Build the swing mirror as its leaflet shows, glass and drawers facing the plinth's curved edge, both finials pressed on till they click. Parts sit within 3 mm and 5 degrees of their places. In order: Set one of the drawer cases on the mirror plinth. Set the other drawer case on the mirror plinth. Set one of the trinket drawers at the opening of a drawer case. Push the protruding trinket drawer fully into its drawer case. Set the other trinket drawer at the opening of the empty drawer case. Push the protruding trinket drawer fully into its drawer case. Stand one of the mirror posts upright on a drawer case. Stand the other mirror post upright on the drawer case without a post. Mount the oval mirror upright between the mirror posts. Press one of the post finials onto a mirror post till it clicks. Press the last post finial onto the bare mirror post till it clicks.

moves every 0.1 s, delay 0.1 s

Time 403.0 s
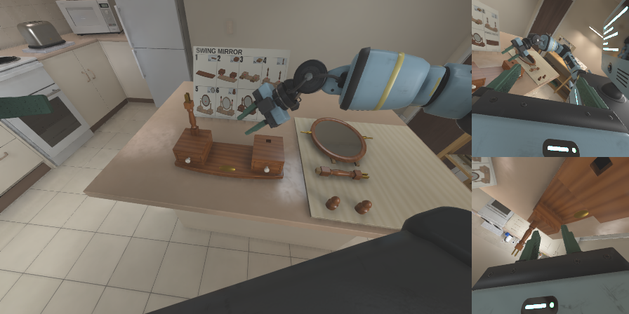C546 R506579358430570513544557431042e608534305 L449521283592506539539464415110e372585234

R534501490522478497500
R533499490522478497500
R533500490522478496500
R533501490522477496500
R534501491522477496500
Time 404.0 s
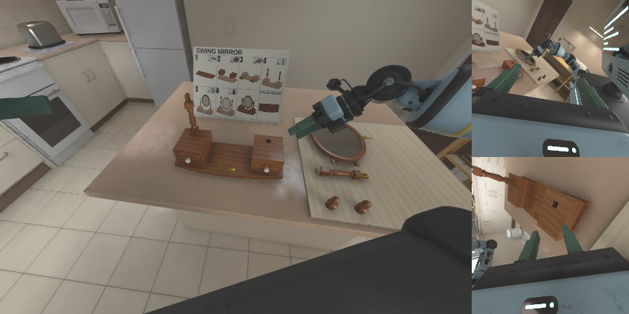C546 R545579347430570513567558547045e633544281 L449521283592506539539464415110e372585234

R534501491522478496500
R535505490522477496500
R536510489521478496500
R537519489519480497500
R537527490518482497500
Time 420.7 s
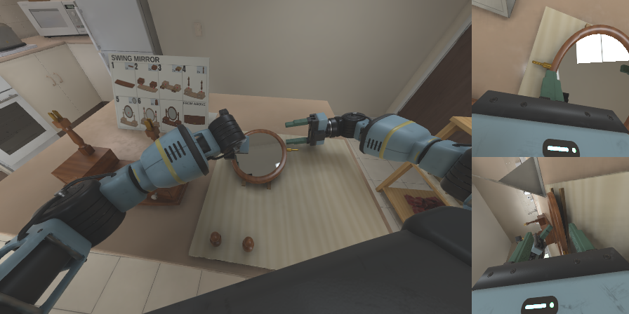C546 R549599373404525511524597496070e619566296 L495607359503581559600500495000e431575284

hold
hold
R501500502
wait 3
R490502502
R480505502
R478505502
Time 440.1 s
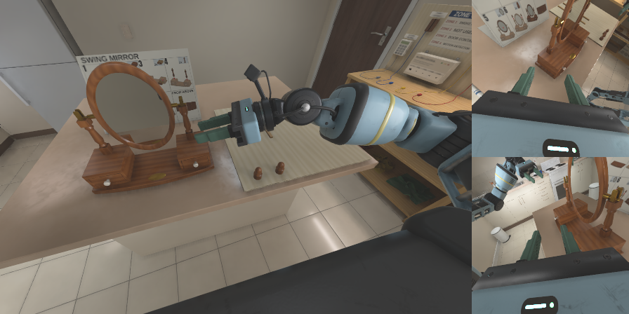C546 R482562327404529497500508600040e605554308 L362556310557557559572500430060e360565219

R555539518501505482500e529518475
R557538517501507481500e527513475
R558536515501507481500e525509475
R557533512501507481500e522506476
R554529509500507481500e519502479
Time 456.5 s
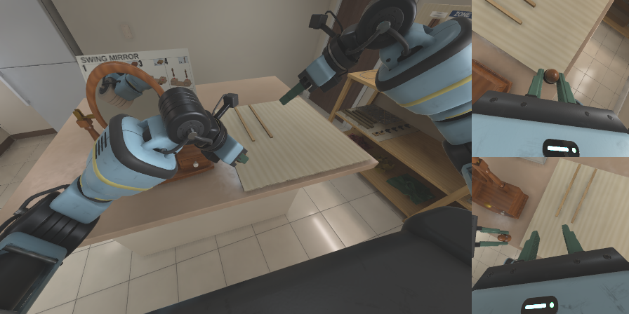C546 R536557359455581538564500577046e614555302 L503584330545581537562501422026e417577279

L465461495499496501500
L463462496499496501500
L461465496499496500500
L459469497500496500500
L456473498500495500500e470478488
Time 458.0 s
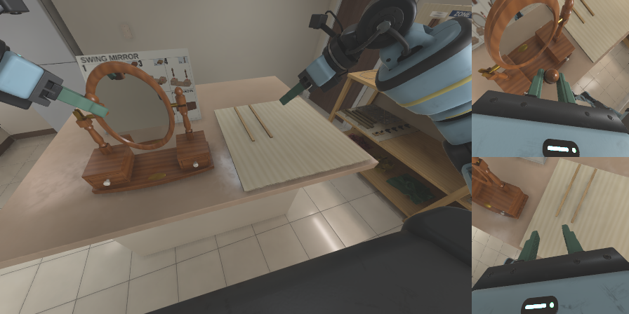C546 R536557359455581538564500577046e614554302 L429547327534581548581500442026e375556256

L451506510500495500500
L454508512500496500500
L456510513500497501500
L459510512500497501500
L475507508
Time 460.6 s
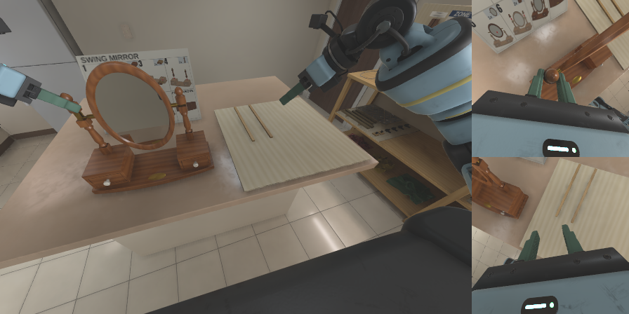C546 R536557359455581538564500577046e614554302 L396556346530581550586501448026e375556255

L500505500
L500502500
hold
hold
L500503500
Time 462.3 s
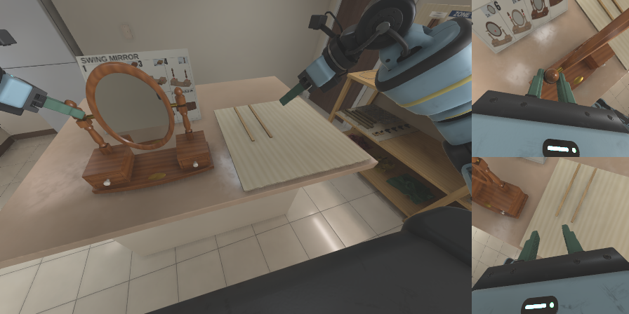C546 R536557359455581538564500577046e614555302 L396559345530580552586501448026e373559253

L499496501
L500495500
L500495499
hold
hold
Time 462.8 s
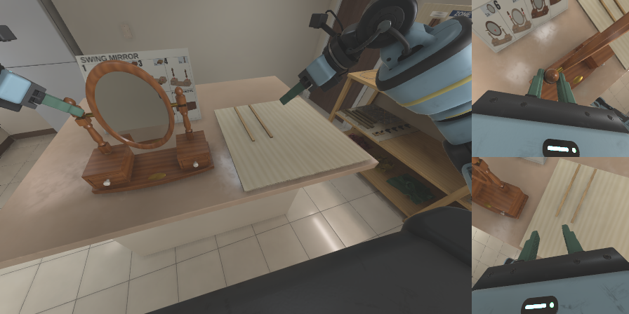C546 R536556359455581538564500577046e614554302 L397558345530581551585501448026e374557254

L499502499
L499505499
L499505500
hold
hold
hold
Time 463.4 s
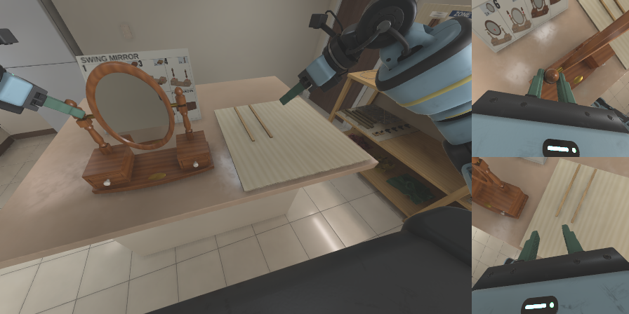C546 R536557359455581538564500577046e614554302 L396559346530581551585501448026e374558254

L500502500499500501520
hold
hold
L500500500
hold
hold
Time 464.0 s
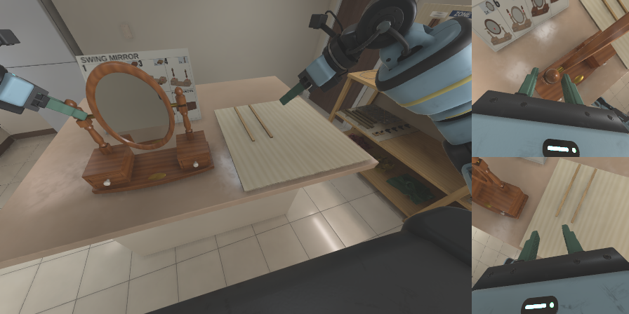C546 R536557359455581538564500577046e614554302 L396560345530581550585501448046e374558254

L500500500
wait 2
L494486489
L487471479
L484465474
L486469476
L492481486
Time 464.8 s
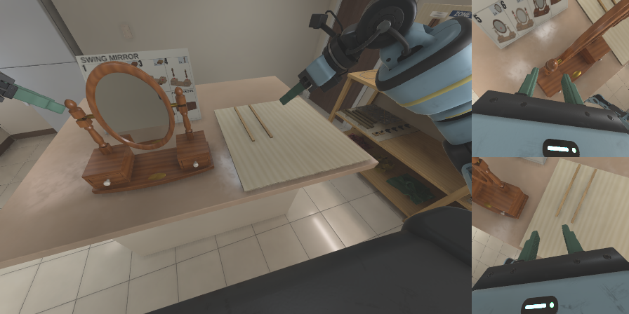C546 R536557359455581538564500577046e614554302 L392550338529581550586501448046e371554251

L497494496
hold
hold
hold
hold
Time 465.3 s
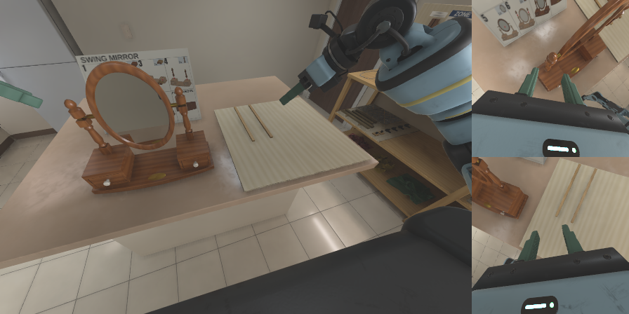C546 R536557359455581538564500577046e614554302 L390545334530581550585501448046e370551249

hold
hold
hold
hold
hold
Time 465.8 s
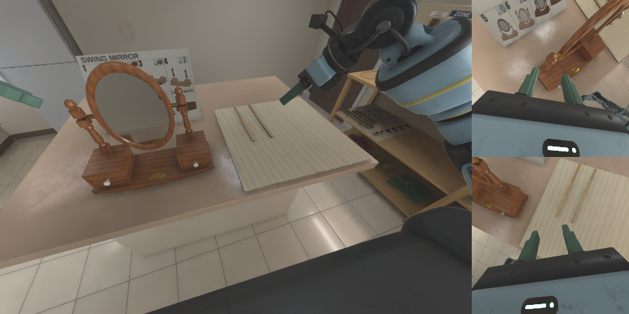C546 R536557359455581538564500577046e614554302 L390545334530581550585501448046e370551249

hold
hold
hold
hold
hold
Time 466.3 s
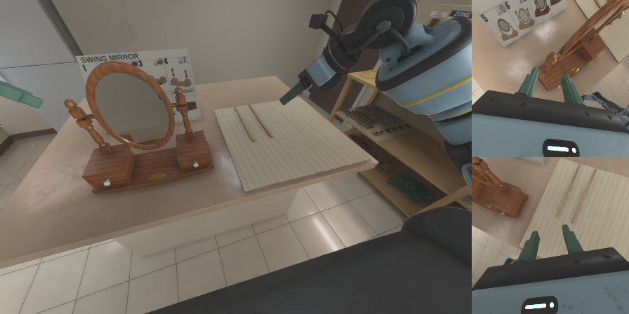C546 R536557359455581538564500577046e614554302 L390545334530581550585501448046e370551249

done
